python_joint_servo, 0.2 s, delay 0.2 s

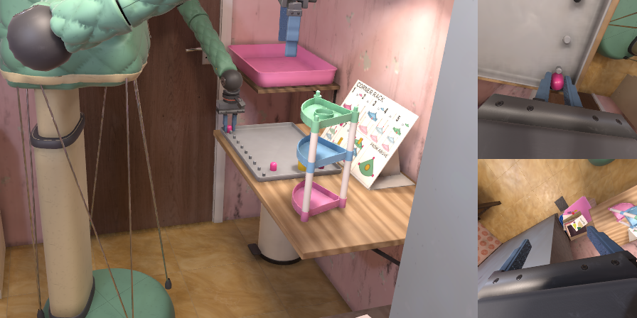R joints -60 85 85 102 93 -115 8, 523 -763 1463, 0 0 -100, 0 100 0, 110. L joints 46 70 -95 118 -130 59 -13, 464 387 822, 0 0 -100, -96 -28 0, 24. Torso joints 914. Base. Camera 382 -1832 1712, 5 91 -42, 100 -3 5
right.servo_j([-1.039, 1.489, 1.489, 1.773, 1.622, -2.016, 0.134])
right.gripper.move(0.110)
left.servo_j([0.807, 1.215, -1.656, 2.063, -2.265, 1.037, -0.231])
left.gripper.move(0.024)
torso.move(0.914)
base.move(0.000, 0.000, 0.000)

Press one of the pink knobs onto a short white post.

right.servo_j([-1.040, 1.487, 1.488, 1.775, 1.621, -2.014, 0.133])
left.servo_j([0.839, 1.237, -1.661, 2.106, -2.252, 1.058, -0.232])
left.gripper.move(0.000)
torso.move(0.915)
